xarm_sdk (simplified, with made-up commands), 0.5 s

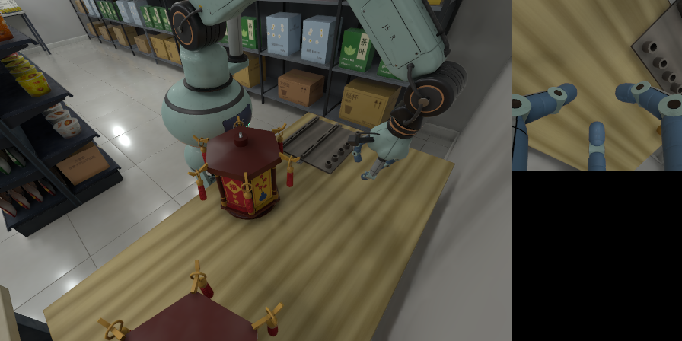R 537 7 119, -25 13 -96, -17 97 18, 46, tips 0 -31 147, 26 15 146, -27 16 146. Base. Camera 592 -515 562, -47 55 -69, 80 59 -8
arm.set_servo_cartesian([536.8, 6.8, 119.3, 169.6, -12.7, -167.8])
arm.set_gripper_position(273)
arm.move_thumb(0.0, -31.3, 146.5)
arm.move_index(26.4, 14.9, 146.4)
arm.move_middle(-26.7, 15.6, 146.4)
base.move(0.0, 0.0, 0.0)

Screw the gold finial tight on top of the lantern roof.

arm.set_servo_cartesian([548.1, 141.1, 88.6, 173.7, -5.3, -139.3])
arm.set_gripper_position(275)
arm.move_index(26.1, 14.8, 146.2)
arm.move_middle(-27.0, 16.0, 146.5)
base.move(0.0, -0.1, 0.0)
